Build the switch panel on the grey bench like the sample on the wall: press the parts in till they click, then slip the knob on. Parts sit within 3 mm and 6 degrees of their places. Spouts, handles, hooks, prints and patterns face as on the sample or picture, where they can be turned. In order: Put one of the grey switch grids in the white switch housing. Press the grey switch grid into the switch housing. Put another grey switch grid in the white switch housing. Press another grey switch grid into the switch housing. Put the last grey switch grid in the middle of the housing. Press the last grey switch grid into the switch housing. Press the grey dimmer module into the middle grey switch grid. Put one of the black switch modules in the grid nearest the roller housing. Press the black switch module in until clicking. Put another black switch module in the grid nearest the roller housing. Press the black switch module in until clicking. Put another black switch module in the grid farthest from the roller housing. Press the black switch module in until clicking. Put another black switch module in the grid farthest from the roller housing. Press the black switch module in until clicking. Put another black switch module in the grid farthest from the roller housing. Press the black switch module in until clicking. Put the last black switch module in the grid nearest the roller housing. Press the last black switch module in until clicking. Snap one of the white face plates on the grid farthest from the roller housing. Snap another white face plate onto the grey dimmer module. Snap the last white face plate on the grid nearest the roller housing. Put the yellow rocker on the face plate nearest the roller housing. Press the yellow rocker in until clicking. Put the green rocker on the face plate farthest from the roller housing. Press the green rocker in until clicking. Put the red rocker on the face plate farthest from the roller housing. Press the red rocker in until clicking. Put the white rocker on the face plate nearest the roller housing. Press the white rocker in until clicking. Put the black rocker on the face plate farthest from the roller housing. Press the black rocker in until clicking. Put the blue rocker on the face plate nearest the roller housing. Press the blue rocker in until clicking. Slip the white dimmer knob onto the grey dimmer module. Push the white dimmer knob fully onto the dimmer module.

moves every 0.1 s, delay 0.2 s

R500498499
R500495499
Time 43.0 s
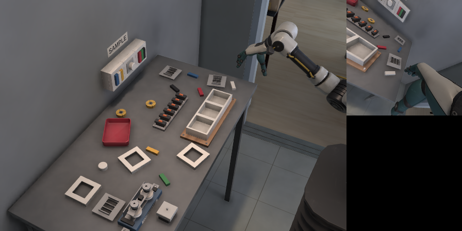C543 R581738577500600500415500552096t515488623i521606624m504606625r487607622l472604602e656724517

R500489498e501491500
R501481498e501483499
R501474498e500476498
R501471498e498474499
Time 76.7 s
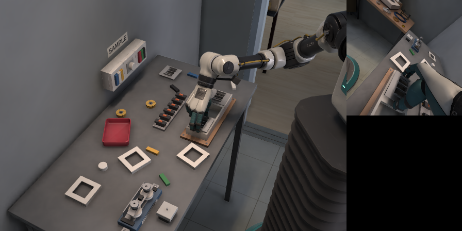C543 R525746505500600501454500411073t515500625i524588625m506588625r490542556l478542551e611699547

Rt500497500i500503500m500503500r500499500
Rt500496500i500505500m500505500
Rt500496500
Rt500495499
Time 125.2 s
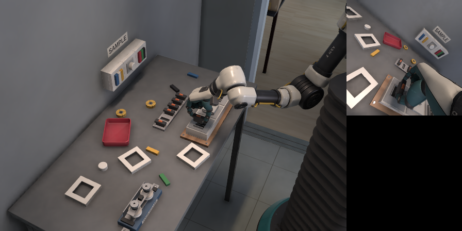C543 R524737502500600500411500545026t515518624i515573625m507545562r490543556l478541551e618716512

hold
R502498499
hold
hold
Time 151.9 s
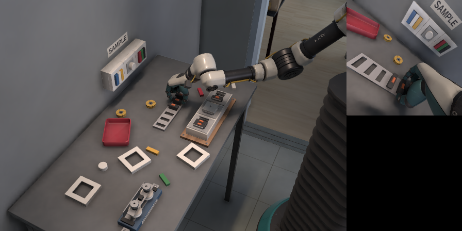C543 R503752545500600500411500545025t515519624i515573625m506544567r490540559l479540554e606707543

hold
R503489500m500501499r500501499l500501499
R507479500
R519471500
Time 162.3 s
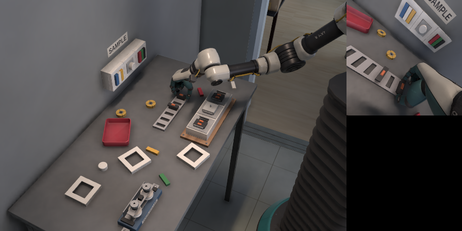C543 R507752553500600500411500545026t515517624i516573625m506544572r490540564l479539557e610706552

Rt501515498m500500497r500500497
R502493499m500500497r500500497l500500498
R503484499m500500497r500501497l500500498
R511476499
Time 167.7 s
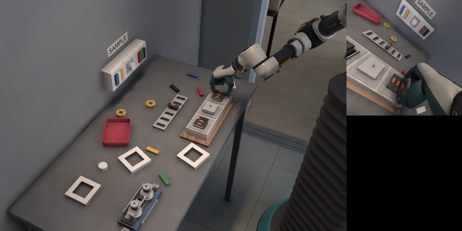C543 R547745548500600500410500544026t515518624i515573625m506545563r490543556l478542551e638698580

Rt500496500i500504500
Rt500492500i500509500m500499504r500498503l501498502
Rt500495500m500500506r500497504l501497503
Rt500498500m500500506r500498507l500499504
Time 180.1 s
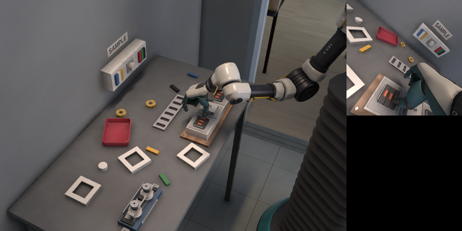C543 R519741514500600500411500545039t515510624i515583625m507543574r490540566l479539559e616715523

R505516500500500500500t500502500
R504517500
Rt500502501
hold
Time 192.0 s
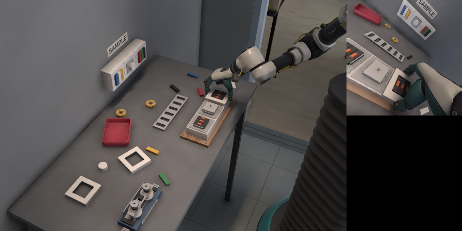C543 R545745545500600500411500546079t515499625i524592626m506593625r490543556l478541551e638705572

R500496498500500500500
R500497499t500516501i499491501m500493500
R500499499t500499500i500499500m500499500
Rt500498500i500502500m500502500
Rt500497500i500504500m500504500
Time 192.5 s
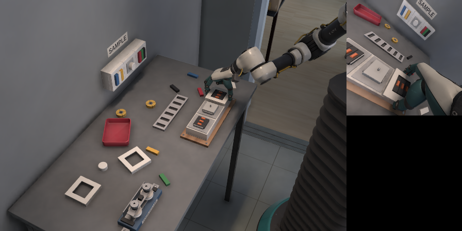C543 R545745544500600500411500546079t515499625i524593626m506593625r490543556l478541551e638705572

Rt500494500i500508500m500509500r500499502l500499502
Rt500494499i500507500r501497503l501497503
Rt500497500r500498506l501498505
R499499498t500496499i500504499m500504500r500499504
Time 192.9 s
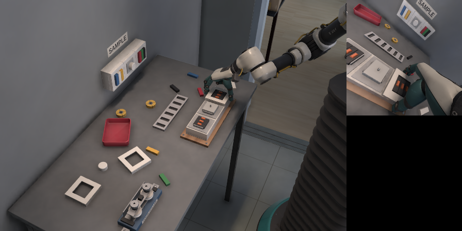C543 R545745544500600500411500546093t515493624i524601626m506601626r490542557l478541552e638705572

R497495493500501500500l501500503
R494490487r500500502l500500502
R489485478500502500500m500501500r500500502l500500502
R485484472500503500500r500500502l500500502
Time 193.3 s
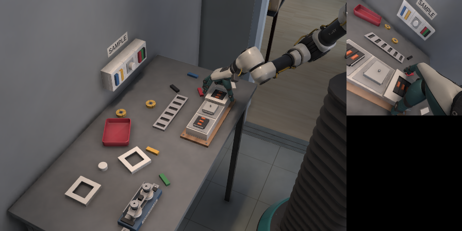C543 R544744543500600500412500547096t515488623i524605625m506606626r490540562l479539557e637706570

R484486468500503500500r500500502
R485489470501503500500r500500502
R489493478r500500502l500500501
R493497486500502500500
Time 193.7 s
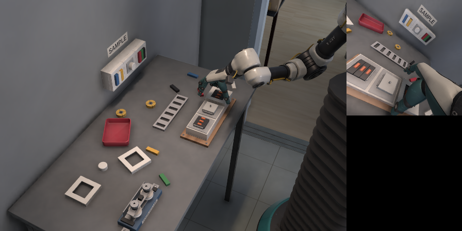C543 R538738532500600499414500550096t515488623i524605625m506606626r490540564l478539559e631715552

R497500494
hold
R501499499
hold
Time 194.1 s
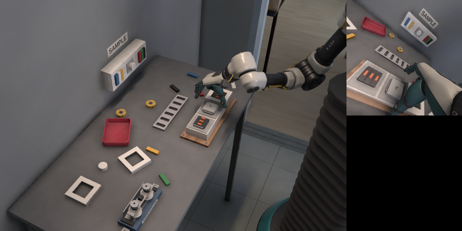C543 R535738527500600500415500552096t515488623i524605625m506606626r490540566l478539560e627717541

hold
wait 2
R501498500
hold
hold
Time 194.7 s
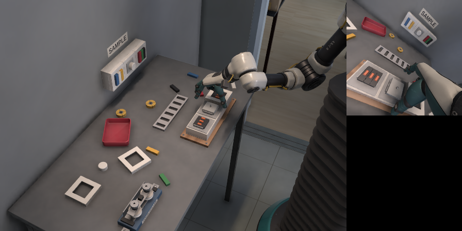C543 R535738527500600500415500552096t515488623i524605625m506606626r490540566l478539560e628718540

hold
B502500499
B508502497
B518504493
B527505490
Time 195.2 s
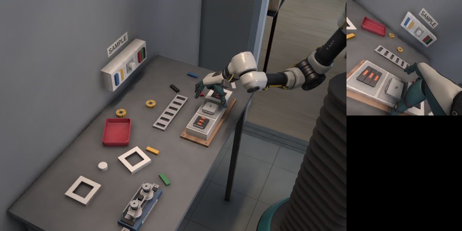C543 R536738527500600500415500552096t515488623i524605625m506606626r490540566l478539560e627717541

B534506487
B540507485
B545508483
B547509482
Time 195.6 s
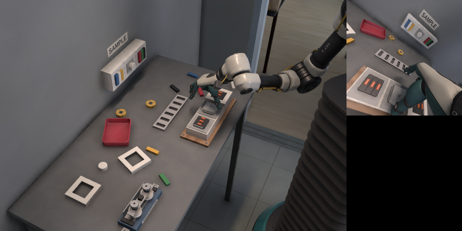C543 R528738525500600500416500555096t515488623i524605625m506606626r490540566l478539560e620718535

B546509483
B544508483
B540507485
B534506487
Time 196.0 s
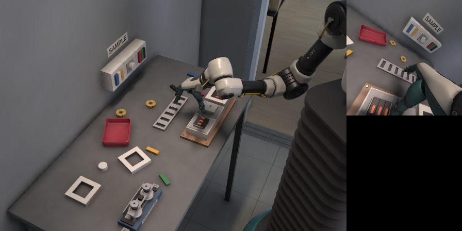C543 R512738520500600500420500560096t515488623i524605625m506606626r490540566l478539560e604717524

B527505490
B519504493
B510502496
hold
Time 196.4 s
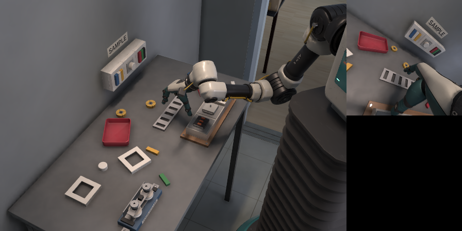C543 R502738517500600500422500563096t515488623i524605625m506606626r490540566l478539560e595717519

hold
hold
hold
hold
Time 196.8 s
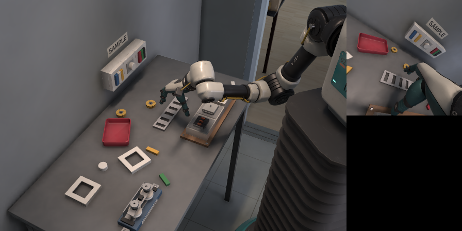C543 R501738517500600500422500563096t515488623i524605625m506606626r490540566l478539560e595717519

R494496490500501500500
R488493482500502500500
R480495471500503500500
R474499463501504500500
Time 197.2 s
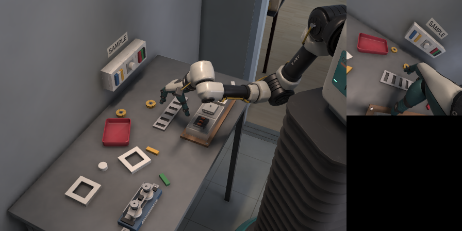C543 R501737516500600500423500563096t515488623i524605625m506606626r490540566l478539560e593718517

R470502458501504500500
R469503457500504500500
R469505457500505500500
R470506457500505500500
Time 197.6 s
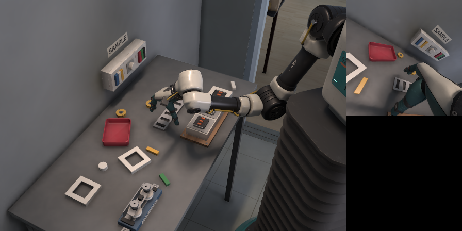C543 R490737503500600500426500567096t515488623i524605625m506606626r490540566l478539560e583717497

R471507457500505501500
R471509458500504501500
R473512460500504501500
R476513464500504501500
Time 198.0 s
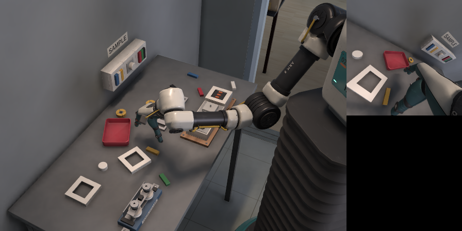C543 R475741483501600500431500573096t515488623i524605625m506606626r490540566l478539560e569707477

R483513475500503500500
R491511485
R497506494
hold
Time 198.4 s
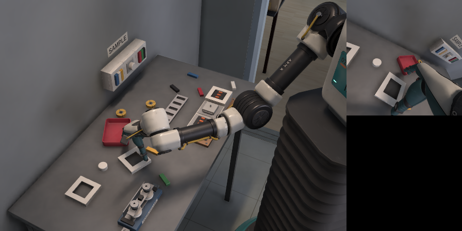C543 R466746471501600500435500576096t515488623i524605625m506606626r490540566l478539560e561698471

hold
hold
hold
hold
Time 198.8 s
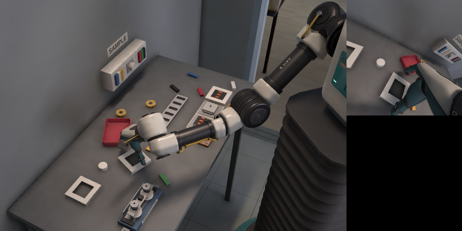C543 R465748469501600500435500576096t515488623i524605625m506606626r490540566l478539560e560697470

hold
R502498501
hold
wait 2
R501508499500501501500
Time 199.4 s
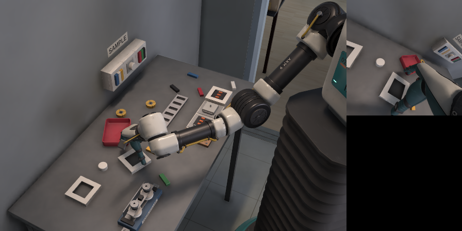C543 R466748470501600500435500576096t515488623i524605625m506606626r490540566l478539560e560697470

R501517500
R502521500
R501517500
R501509499
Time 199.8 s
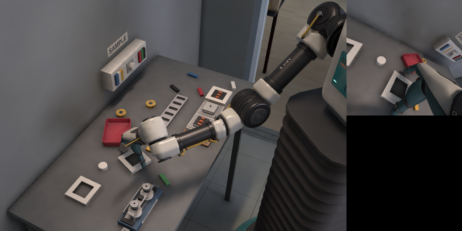C543 R466753470500600500436500576096t515488623i524605625m506606626r490540566l478539560e560697470

hold
hold
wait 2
Rt500505502i500494501m500494500
Rt500512502i500488501m500488500
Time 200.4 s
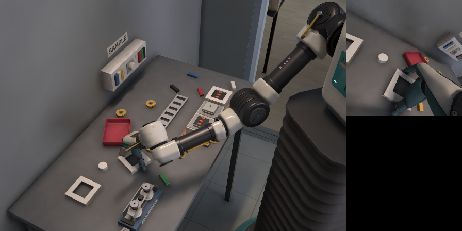C543 R466756470500600500436500576096t515488623i524605625m506606626r490540566l478539560e559697471

Rt500511501m500489500
Rt499512500i500494499m500489500
Rt500502501i500504500m500500499
Rt500510502i499499501m500497500r500500498l501501498
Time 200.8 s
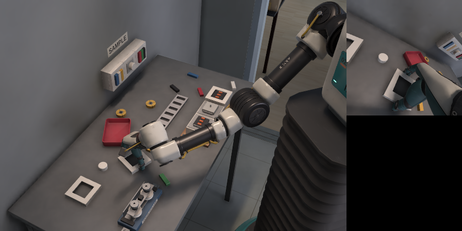C543 R466756470500600500435500576083t515497625i524594626m506596626r490540566l478539560e559697471

Rt501520502i499494502m500492500r500500497
Rt501521501i499491501m500489500r500500497l501501497
Rt500520500i500490501m500487499r500500497
Rr500500497l500500498
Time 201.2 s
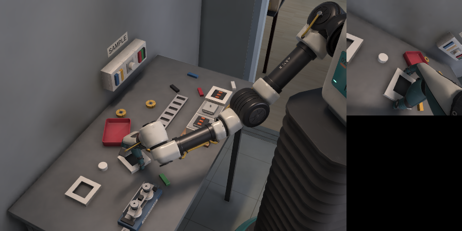C543 R466756470500600500435500576081t515500626i523596626m506596625r490540564l479540558e559697470

Rr500500497l500500498
Ri499492501r500500497l500500498
hold
Rt501521501r500501497l500501498
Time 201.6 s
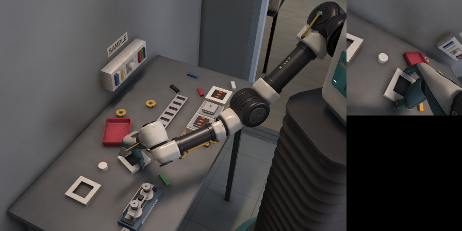C543 R466756470500600500435500576079t515500625i524595626m507595625r490540560l479540555e559697470

R503493502
R507485504500499500500
R514479510500498500500r500501499l500501498
R524478517500496500500
R531478523500495500500
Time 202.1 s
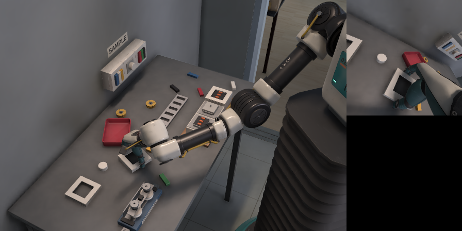C543 R467753471500600500435500576079t515500625i523595626m506595625r490541557l478541552e563700472

R536480526500494500500i500492501r499501499
R538481529500494500500
R540483531501494500500
R540484531501494500500
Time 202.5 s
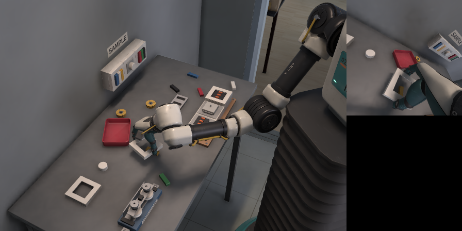C543 R478746479500600500430500572079t516500625i523595626m506595625r490542556l478542551e574709477

R541486530500494500500
R541486531500493500500
R541487531500493499500
R541489531500493499500
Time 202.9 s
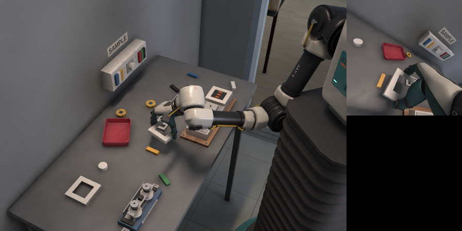C543 R496740494499600500423499564079t516500625i524595626m506595625r490543556l478542551e592720491

R541491531500494500500
R541492532500494500500
R541493532501494500500
R540494530501494500500
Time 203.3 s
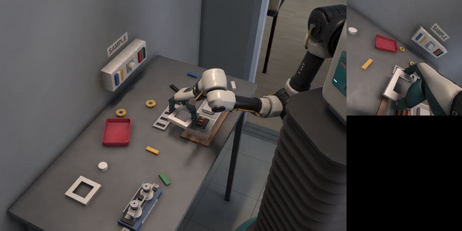C543 R513736507499600500417500556079t516500625i524595626m506595625r490543556l478542551e607721512

R535498526500494500500
R529500522500495499500
R523503517500496499500
R516507510500497499500
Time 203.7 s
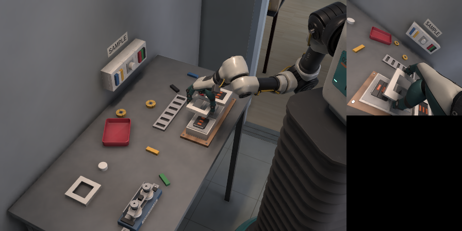C543 R529735519499600500413499549079t516500625i524595626m506595625r490543556l478542551e622708544

R509508505
hold
R500501498500500500500
hold
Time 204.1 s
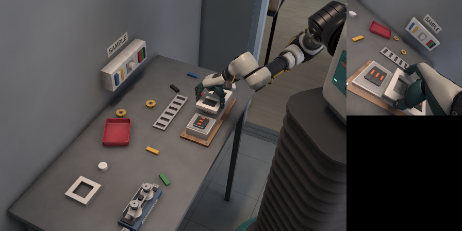C543 R535737524500600500411500546079t516500625i524595626m506595625r490543556l478542551e624696557

hold
hold
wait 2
R498499497
hold
